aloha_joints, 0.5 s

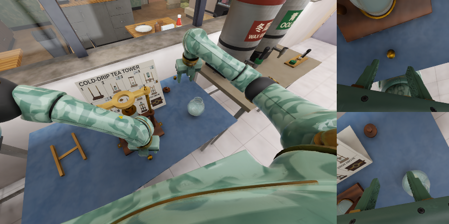R joints 63 37 -47 91 99 -128 90, 563 -264 238, 19 -3 -98, -13 -99 1, 55. L joints 97 6 -124 116 94 -71 115, 302 17 114, 0 1 -100, -32 -95 -1, 55. Torso joints 330. Base. Camera 137 -23 634, 53 -18 -83, -33 -95 0
[1.695, 0.106, -2.157, 2.025, 1.635, -1.244, 2.008, 0.50, 1.103, 0.643, -0.814, 1.594, 1.735, -2.233, 1.575, 0.50, 0.330, 0.000, 0.000, 0.000]

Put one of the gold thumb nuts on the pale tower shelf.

[1.536, 0.087, -2.228, 1.905, 1.474, -1.194, 2.016, 0.50, 1.102, 0.643, -0.814, 1.594, 1.734, -2.233, 1.574, 0.50, 0.330, 0.000, 0.000, 0.000]
